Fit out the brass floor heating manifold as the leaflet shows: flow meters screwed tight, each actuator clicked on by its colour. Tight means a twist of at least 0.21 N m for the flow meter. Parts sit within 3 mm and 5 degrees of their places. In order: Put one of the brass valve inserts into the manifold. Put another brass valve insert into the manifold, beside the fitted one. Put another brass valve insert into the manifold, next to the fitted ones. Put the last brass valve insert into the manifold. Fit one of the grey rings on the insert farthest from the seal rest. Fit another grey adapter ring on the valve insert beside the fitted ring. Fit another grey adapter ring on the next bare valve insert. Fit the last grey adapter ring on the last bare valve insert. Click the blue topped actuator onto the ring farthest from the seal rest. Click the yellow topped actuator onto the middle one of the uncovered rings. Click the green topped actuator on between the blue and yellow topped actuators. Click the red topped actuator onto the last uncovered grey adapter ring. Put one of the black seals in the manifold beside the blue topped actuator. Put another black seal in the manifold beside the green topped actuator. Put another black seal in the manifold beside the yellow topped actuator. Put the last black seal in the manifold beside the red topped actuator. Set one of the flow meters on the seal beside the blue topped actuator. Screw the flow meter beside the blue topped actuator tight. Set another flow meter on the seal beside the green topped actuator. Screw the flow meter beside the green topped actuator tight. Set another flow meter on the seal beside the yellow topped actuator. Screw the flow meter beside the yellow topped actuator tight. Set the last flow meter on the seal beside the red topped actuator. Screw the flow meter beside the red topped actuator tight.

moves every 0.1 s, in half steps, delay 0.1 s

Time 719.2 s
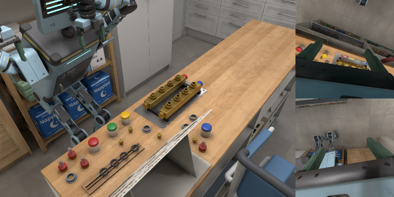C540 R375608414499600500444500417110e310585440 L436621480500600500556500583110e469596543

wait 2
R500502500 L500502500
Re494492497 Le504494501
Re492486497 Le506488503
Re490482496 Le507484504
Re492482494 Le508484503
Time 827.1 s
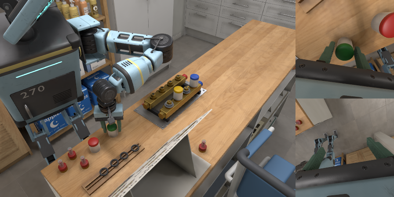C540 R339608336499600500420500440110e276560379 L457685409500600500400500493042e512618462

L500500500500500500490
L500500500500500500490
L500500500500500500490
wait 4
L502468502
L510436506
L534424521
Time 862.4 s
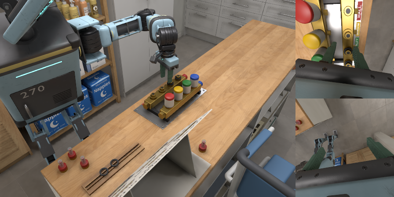C540 R339608336499600500420500440110e276560379 L514658459500600500446500584044e500616531

L447498407
L447506405e545488411
L447510405500500500500e539484405
L447512407
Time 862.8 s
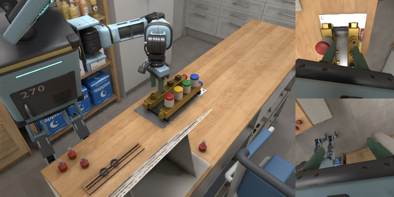C540 R339608336499600500420500440110e276560379 L503658439500600500445500584044e510613511

L447516407
L447516407
L447516407
L447516407e504494390
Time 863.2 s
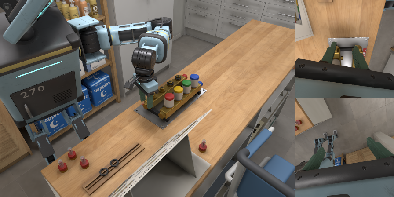C540 R339608336499600500420500440110e276560379 L492661418500600500445500584044e514613488

L447516409e496494392
L447516409498498500500e488498392
L447518407
L447520409
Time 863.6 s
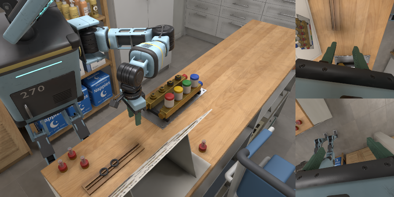C540 R339608336499600500420500440110e276560379 L480665398500600500445500583044e512612465

L447520409
L449524409
L451530413
L463532433
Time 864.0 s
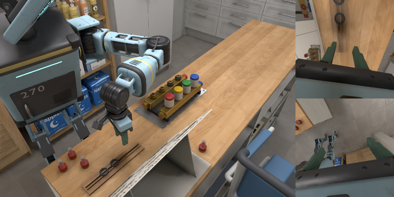C540 R339608336499600500420500440110e276560379 L468671376500600500444500583044e504615444

L475530456
L488520476
L496510490
hold
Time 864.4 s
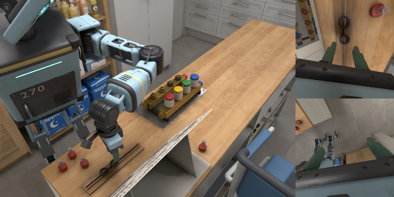C540 R339608336499600500420500440110e276560379 L464675370500600500445500583044e500618437

hold
hold
L500522500
L500540500e498512498
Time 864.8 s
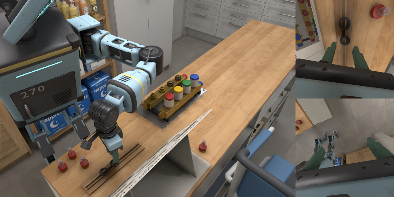C540 R339608336499600500420500440110e276560379 L464677370500600500445500583044e500619437

L500544500
L500532500
L500528500
L500522500
